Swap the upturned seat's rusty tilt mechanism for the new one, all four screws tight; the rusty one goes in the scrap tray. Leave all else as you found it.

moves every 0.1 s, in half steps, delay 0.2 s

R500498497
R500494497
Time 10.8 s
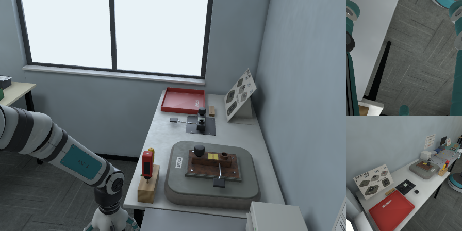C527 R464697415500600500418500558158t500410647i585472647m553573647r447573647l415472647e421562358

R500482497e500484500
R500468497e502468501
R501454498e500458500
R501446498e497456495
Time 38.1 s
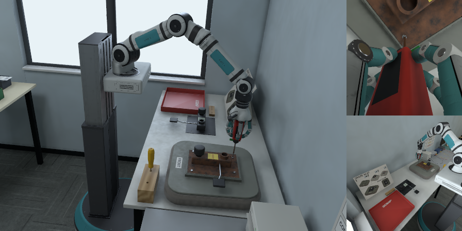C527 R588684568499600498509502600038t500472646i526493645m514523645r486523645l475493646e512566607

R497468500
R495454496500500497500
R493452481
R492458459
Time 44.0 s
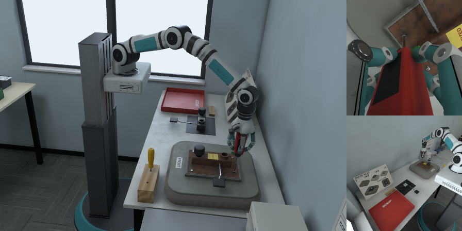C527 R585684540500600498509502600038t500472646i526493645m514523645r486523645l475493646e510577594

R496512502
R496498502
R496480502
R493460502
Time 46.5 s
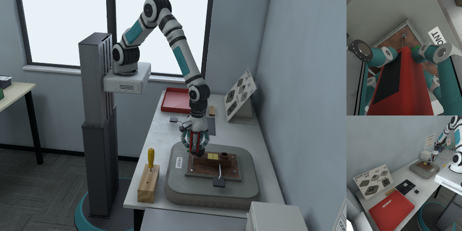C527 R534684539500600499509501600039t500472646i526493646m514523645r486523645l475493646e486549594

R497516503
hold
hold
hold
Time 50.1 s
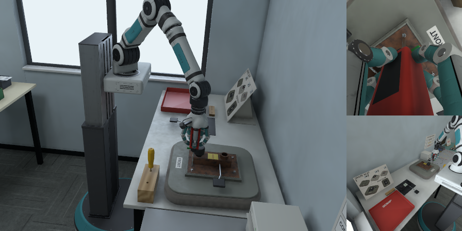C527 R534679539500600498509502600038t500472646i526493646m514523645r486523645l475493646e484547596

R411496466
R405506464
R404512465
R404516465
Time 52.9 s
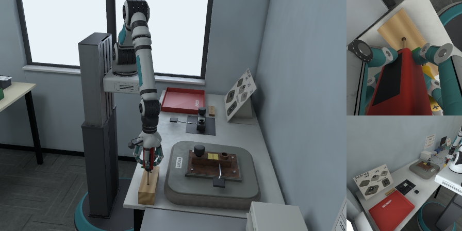C527 R485693517499600496510504599038t500473645i525495645m510524644r486523645l474493645e465551580

hold
R499498502503500500500i461511471r521465472l540510471
R497500497504500498500
R496504499504500498500
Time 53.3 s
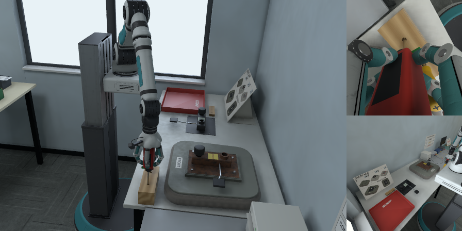C527 R485693517499600496510504599038t500473645i525495645m510524644r486523645l474493645e465551580

R497504500
R499506502
R497508503
R497510503
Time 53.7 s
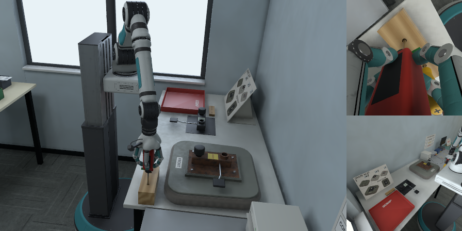C527 R485695516500600498510502599038t500472646i525495645m510524644r486523645l474492646e465552579

R497510503
R500506503
hold
hold
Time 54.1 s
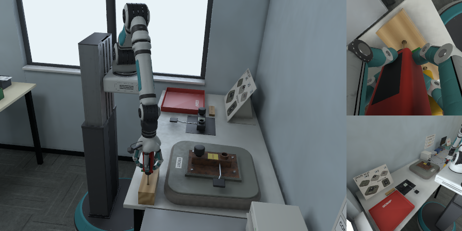C527 R485697516500600498510502599038t500472646i525495645m510524644r486523645l474492646e465554578

hold
R497506503
R497514503
R497520503
R497520503t500530482m481467473l540509471
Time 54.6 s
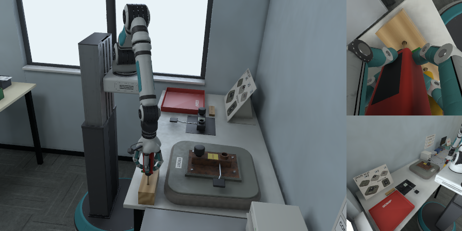C527 R485699516500600498510502599038t500472646i525495645m510524644r486523645l474492646e465555577

R497520503
R497518503
R497510503
R497502503
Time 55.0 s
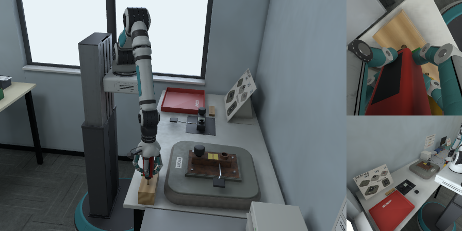C527 R484704516500600498510502599037t500472646i525495645m509524644r485522645l474492646e466558575

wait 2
R497498503t500524487i469509480m486473481r517473480l532508480
Rt500508497i488503495m495490495r507490495l512503495
Rt500499500i500500501m500500501r500500501l501500500
Ri501500500m500501500r500501500l501500500
Rt500500499m500500499l500500499
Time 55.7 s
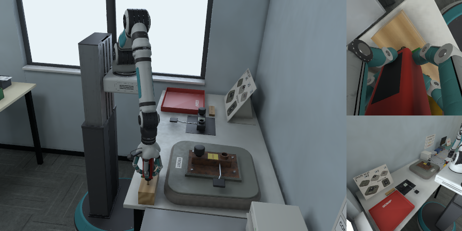C527 R484705516500600498510502599038t500472646i525495645m509524644r485523645l474492646e466559574

Rt500500499i500500499m500500499r500500499l500500499
Rt500498499i502500499m502501499r499501499l499499499
Rt500493500i507497500m507505500r495505500l493498500
Rt500489500i512494500m512508501r492509500l488496500
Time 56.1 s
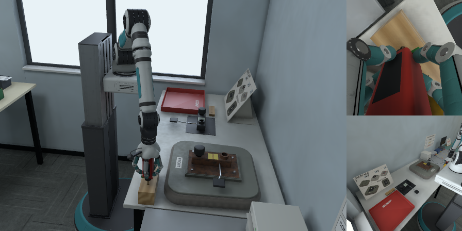C527 R484705516500600498510502600043t500469646i528494645m510527645r484525646l471491646e466559574

Rt500491501i511494501m512507502r493509501
Rl493498501
Ri503498501m504502501l498499501
R500494503m502501500r499501500
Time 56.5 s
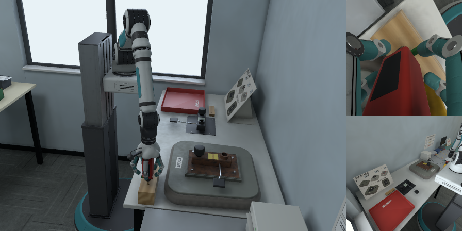C527 R484705516500600498510502600065t500459646i538489646m522533646r477533646l461487646e466559574

R500472503
R499444502i500499500m501500500
R500414500
R499398502
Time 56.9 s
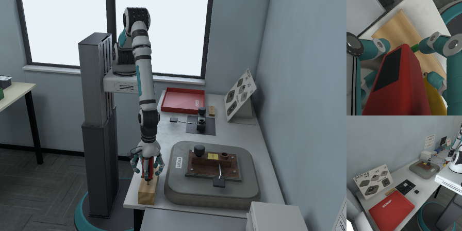C527 R484701516500600498510502600068t500458646i540488646m524534646r475534646l460487647e466558575

R500402503
R499420502
R499454502
hold
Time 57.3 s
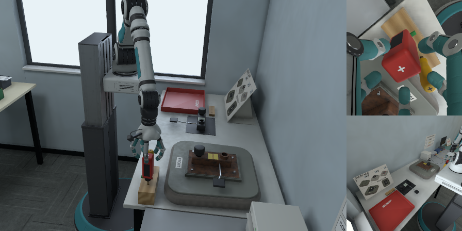C527 R484682517500600498510502599068t500458646i540487646m525534646r475535646l460487647e463547584

hold
hold
hold
hold
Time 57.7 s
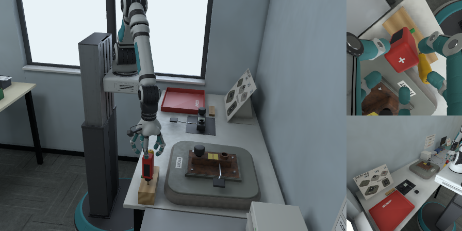C527 R484678516500600498510502600068t500458646i540487646m525534646r475535646l460487647e462544587

R502498501
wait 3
Rt500497501i504499501m502502501r498502501l496499501
Rt500486504i518494503m508511504r492511504l484495502
Rt500469504i544486500m516522504r484522504l459487501
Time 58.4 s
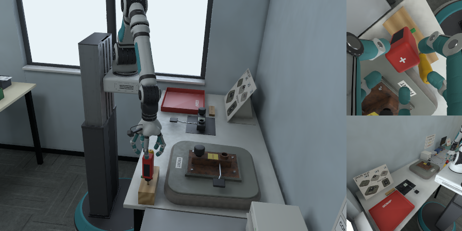C527 R485678516500600498510502600068t500458646i540487646m525534646r475535646l460487647e462544587

Rt500463500i557482490m524532500r477531500l437479485
Rt500469497i549484484m519526497r479528497l451484485
Rt500481496i528491486m513518496r487518496
Rt500490497i513496491l488496491
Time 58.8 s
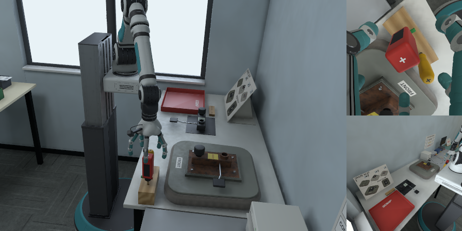C527 R485678516500600498510502600122t500429651i579474648m540555651r460555651l421474649e462544587

Ri507498494l491497492
Rt500499499
R495494503t500509500i504498496m498497499r502498499
R483488504500502500500t500512500m496494499r504495499
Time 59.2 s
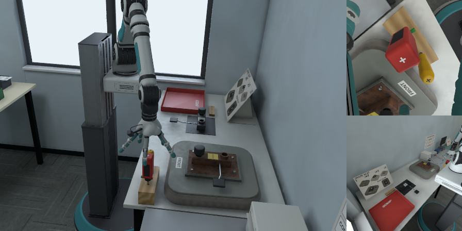C527 R485678516500600498510502600158t500410647i608465633m553572647r448572647l392465633e462544587

R463496503501506498500t500512500m495493499r505493499
R440520499501510498500t500508500m494492500r506492500
R423542495500514500500t500506500m494492500r506492500
R416556491500518500500t500505500m494491500r506491500
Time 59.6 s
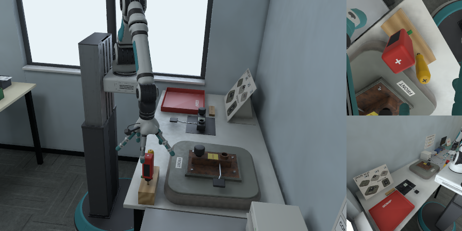C527 R481677516500600498512501599147t500421647i610464632m549567647r451567646l388463629e460543588

R418564498503520500500t500504500m494491500r506491500
R423570513503522500500t500505500m493491500r507491500
R435570534500520500500t500506500m493491500r507491500
R448570555499518502500t500507500m493491500r507490500
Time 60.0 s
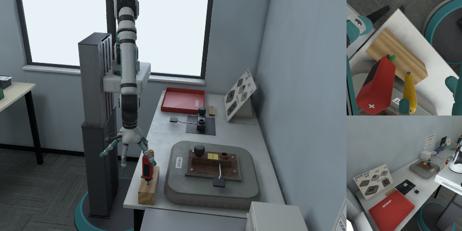C527 R464689515501600500524500597125t500429647i611464631m541556647r459557646l387463629e453548580

R458568572499512502500t500508500m493491500r507490500
R464564577500506500500t500508500i502500498m493491500r507490500
R467556569t500508500m493490500r507491500
R472548555t500508500m493490497r507491497
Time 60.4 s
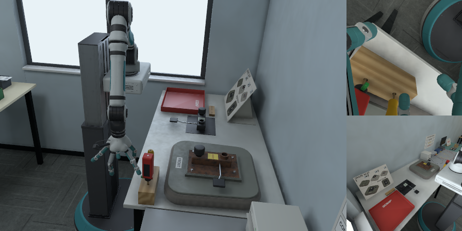C527 R452704525501600500536499593101t500437647i611464631m533546647r467546646l387463629e448553576

R489532535t500508500m493490493r507490493
R515512513t500509500m494491490r506491490
R533500499t500510498m494492489r506491489
R534498494t500511494m494492492r506492492
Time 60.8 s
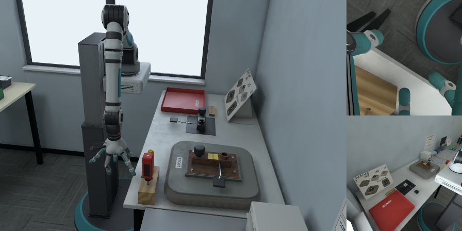C527 R446714537501600501537499593075t500447647i610464632m524534644r476534644l387463629e445556572

R529498496t500512491m494492496r506492496
R525498498t500510490m494491499r506492499
R520498498t500510492m494491500r506491500
Rt500510495m497496500r503496500
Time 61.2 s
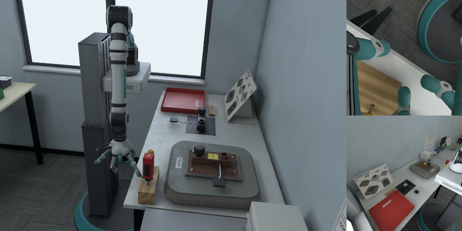C527 R453715536501600500537499593049t500461641i609465632m517523633r483523633l388463629e449557572

Rt500509498m497496500r503496500
R500500503t500507499
Rt500505500
Rt500506500
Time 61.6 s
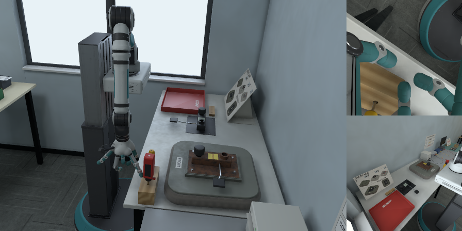C527 R455715535501600500537499593029t500473633i609465632m512516633r488516633l389463630e451557572

R492498504t500501499m499499499r501499499
R480498504t500504497i502499498m497497497r502497497l500501501
R468498507t500502500i504499496m500500499r500500499l499500499
R464498509r499501501
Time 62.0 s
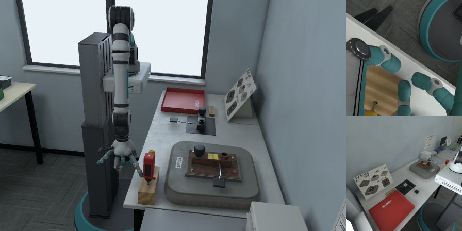C527 R455715536501600500537499593021t500480633i609465632m511514633r489514633l388463630e451557572

R476490506m501502501
R492482504i502499498l497499497
R500484503l496499496
hold
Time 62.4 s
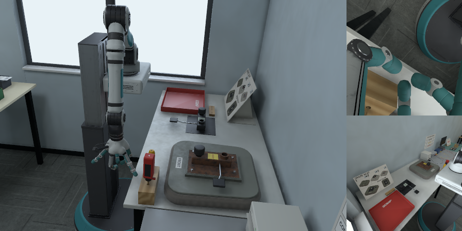C527 R448714537501600501537499593020t500482633i610465632m510514632r490514632l391464632e447556573

R502498501i504499496l496499496
hold
hold
hold
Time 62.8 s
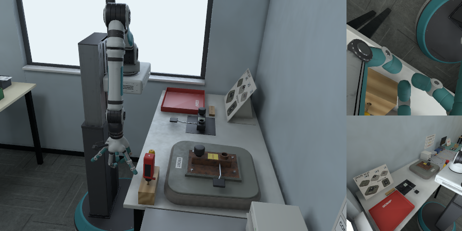C527 R448712537501600500537499593020t500482633i610464632m510514632r489515633l390464632e446555574

Ri503499497 B502503500
B505510500
Ri504499496 B508515500
R503496505499500502500 B507513500
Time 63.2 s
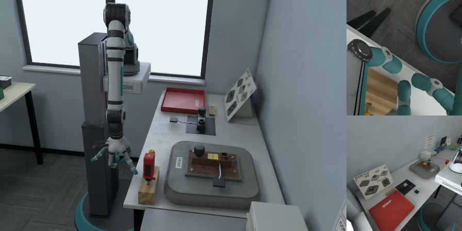C527 R449712537501600501537499593020t500482633i610464632m510514632r489515633l389464631e447555574

hold
hold
R495502496
hold
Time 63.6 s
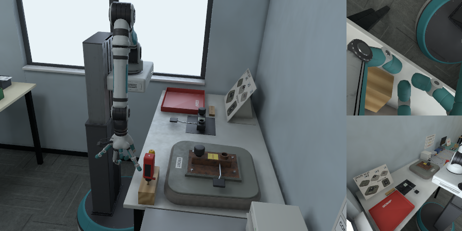C527 R452712542500600500537500593020t500482633i611464631m510515632r489515633l389464631e450555579

hold
hold
R503472503500506500500
R504444501500516500500
